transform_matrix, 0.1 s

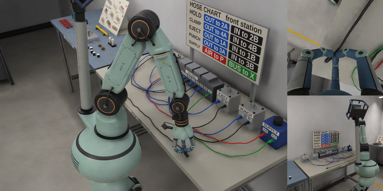R 197 -254 29, 1 -14 -99, 100 0 1, 2, tips 0 -12 134, 8 5 133, -4 3 134. Base. Camera -381 -1052 1004, 37 74 -56, 87 -48 -7
matrix: -0.002 1.000 0.010 0.197 0.990 0.004 -0.138 -0.254 -0.138 0.010 -0.990 0.029; gripper: 0.002; thumb: 0.000 -0.012 0.134; index: 0.008 0.005 0.133; middle: -0.004 0.003 0.134
base: 0.000 0.000 0.000

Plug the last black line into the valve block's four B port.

matrix: -0.003 1.000 0.009 0.198 0.990 0.004 -0.138 -0.255 -0.138 0.009 -0.990 0.042; gripper: 0.000; thumb: 0.000 -0.008 0.131; index: 0.005 0.003 0.130; middle: -0.001 0.001 0.131
